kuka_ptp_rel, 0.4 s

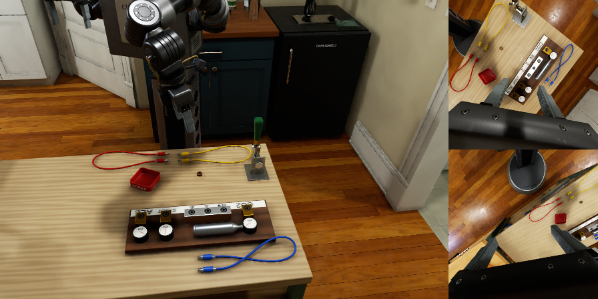R joints 161 19 -121 121 -49 55 -166, 361 -137 494, 0 0 -100, 0 100 0, 110. L joints 123 12 -148 58 -81 51 72, 613 346 362, -13 13 -98, 72 69 -1, 61. Torso joints 780. Camera 1327 648 879, -75 -20 -62, -27 96 1

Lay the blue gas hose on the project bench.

R: PTP_REL {A1 0.07, A2 0.11, A3 0.04, A4 0.13, A5 0.01, A6 -0.01, A7 0.06}
L: PTP_REL {A1 -6.21, A2 5.80, A3 0.51, A4 5.07, A5 6.97, A6 -17.14, A7 -19.98}
L: GRIP(43.7)
